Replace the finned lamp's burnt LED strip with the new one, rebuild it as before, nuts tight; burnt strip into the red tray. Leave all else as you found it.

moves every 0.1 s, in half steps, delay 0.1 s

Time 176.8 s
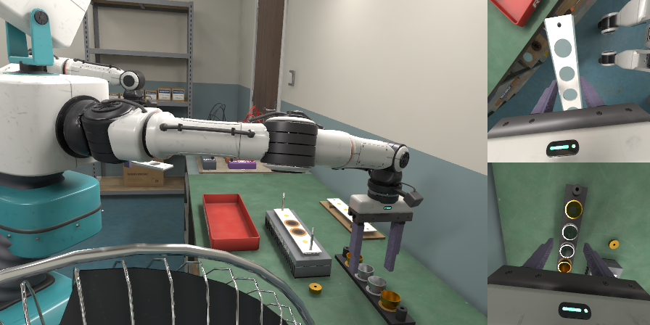C515 R576609437500600500402500482077e517531392 L412585537500600500456500410055e337511537

R462420544
R449432558
R440444567
R436456572
R433480575
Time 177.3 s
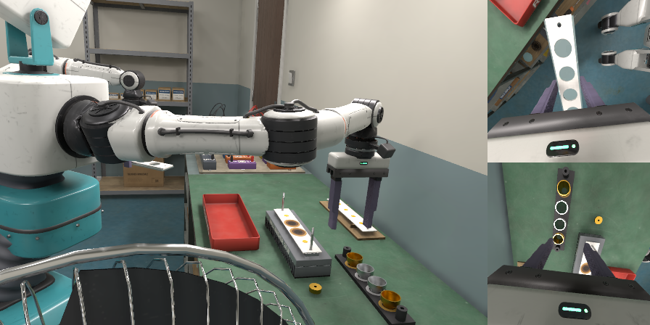C515 R563590451501600500402500482077e517528391 L412585537500600500456500410055e337511537

R432504578
R432524578e504490534
R432532574e504488538
R440532567e503490541
R451528557
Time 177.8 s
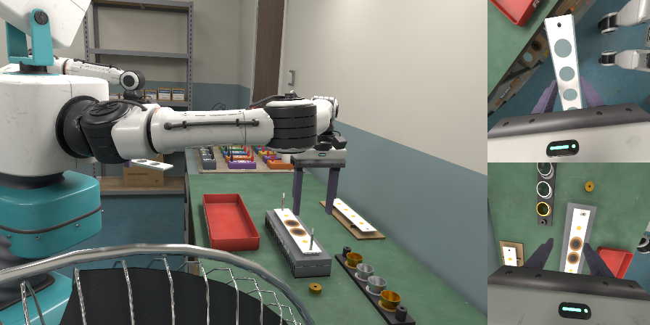C515 R545594472500600499402500482077e518525401 L412585537500600500456500410055e337511537

R465520541
R479512525
R489504510
hold
R500500500
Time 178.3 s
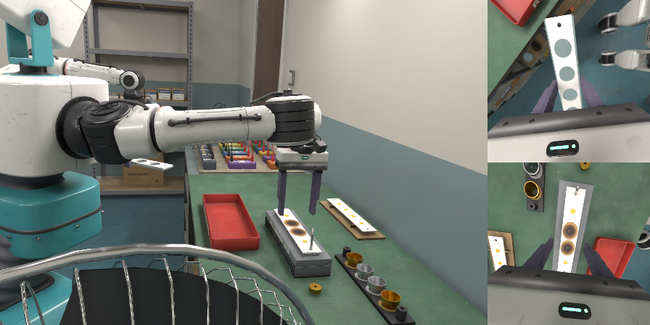C515 R538598480500600500402500482077e518524408 L412585537500600500456500410055e337511537

hold
hold
R500506500
R500516500
R502530499500498500500
R499540498
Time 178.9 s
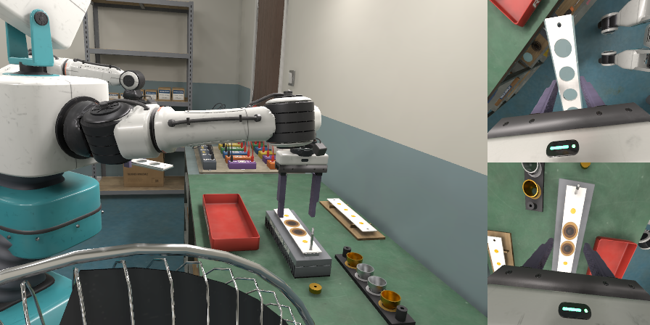C515 R538600480500600500402500482077e518525407 L412585537500600500456500410055e337511537

R500542500
R500536500
R500524500
R500514500
hold
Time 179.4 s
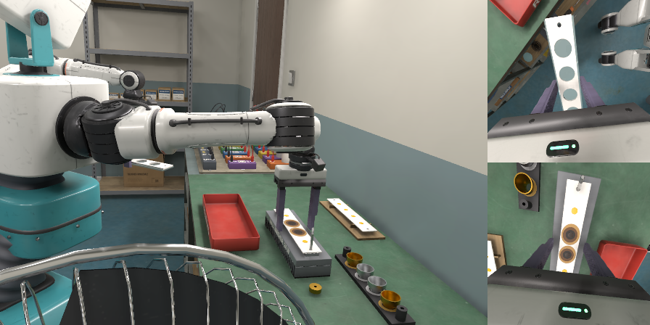C515 R538609480500600500402500481077e519527408 L412585537500600500456500410055e337511537

hold
R500500500500500500465
hold
hold
hold
hold
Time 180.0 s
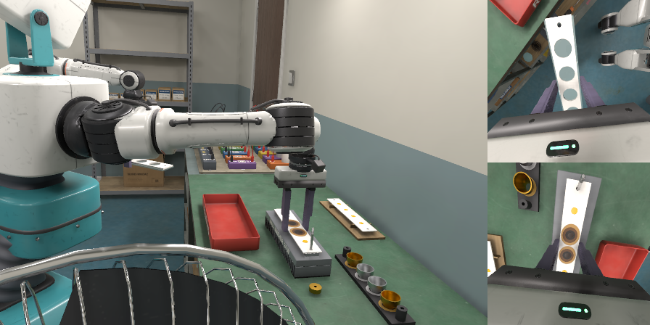C515 R538610480500600500402500481047e519528409 L412585537500600500456500410055e337511537

hold
R499500498500500500494
hold
R500500500
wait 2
R500492500
R500480500
R500458500
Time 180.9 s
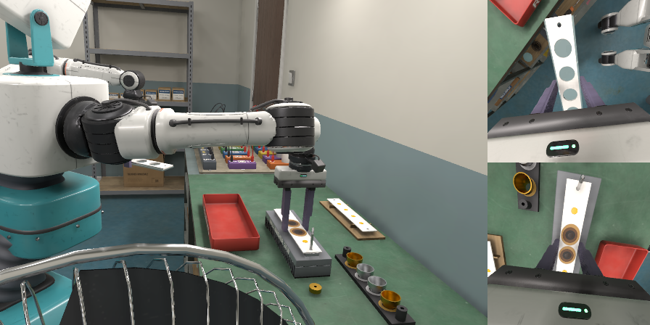C515 R538609480500600500402500481047e519527408 L412585537500600500456500410055e337511537

R500442500
R498430501
R496428502
R489444510e497476508
R477464521
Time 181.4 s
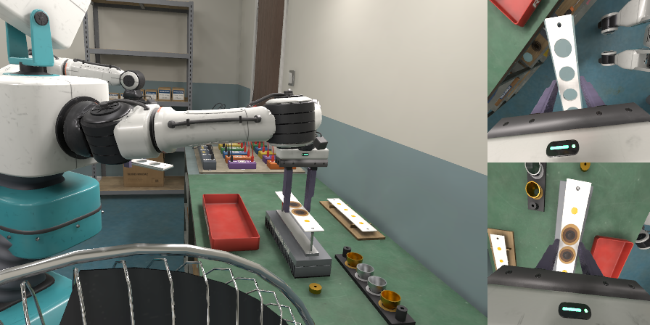C515 R537593480500600500402500481047e518524407 L412585537500600500456500410055e337511537

R462484536
R448498547
R434506559
R425510568
R422514570
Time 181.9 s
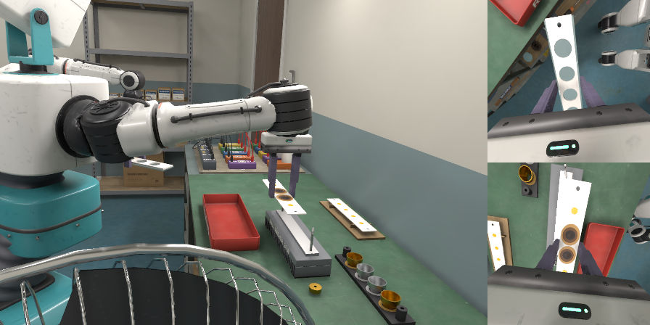C515 R526589490500600500402500481047e518520416 L412585536500600500456500410055e337511537

R422516572e484488569
R422516572
R422514572
R423514569
R427514567
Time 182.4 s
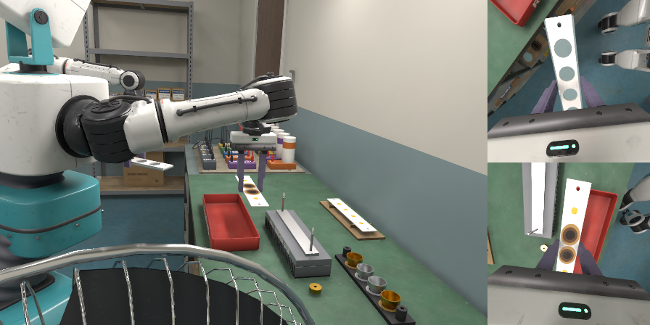C515 R504594510500600499402500481047e513518436 L412585537500600500456500410055e337511537

R437512556
R451508544
R468506530
R481504519
hold
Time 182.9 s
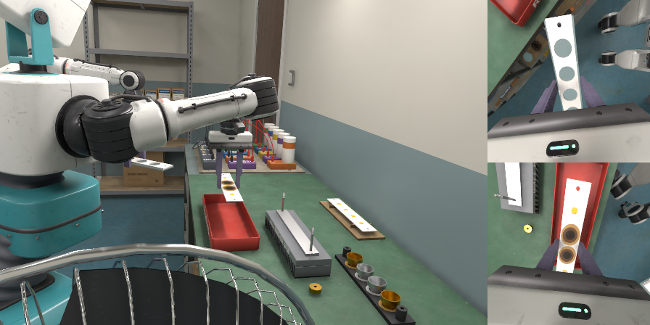C515 R489597524500600499402500481047e505519452 L412585537500600500456500410055e337511537

hold
R500500500
hold
R499500498
R501504493
R503510485
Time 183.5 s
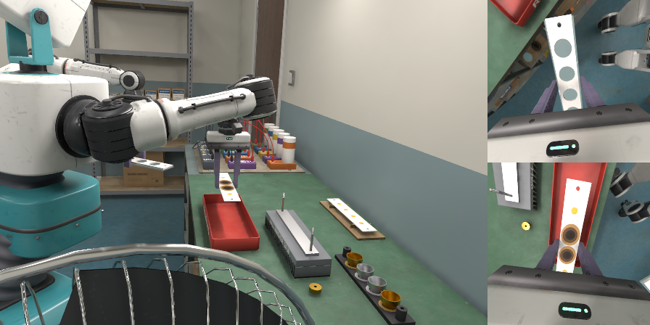C515 R488597525500600500402500481047e505519453 L412585537500600500456500410055e337511537

R506520472
R507530461e519502467
R507536453
R508536451
R507538461
